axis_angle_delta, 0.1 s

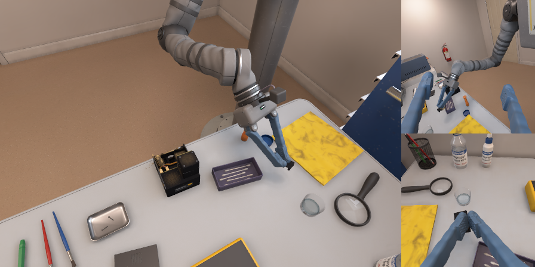R 609 -207 102, 70 37 -62, 52 -85 8, 0. L 446 132 357, -22 -97 -7, -87 23 -43, 124. Camera 863 -466 585, -60 13 -79, 18 98 3

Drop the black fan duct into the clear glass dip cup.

right position: 2.6 1.5 -0.3; rotation: 0.49 -0.87 0.01 2.1; gripper: 0.0
left position: 0.0 0.0 0.0
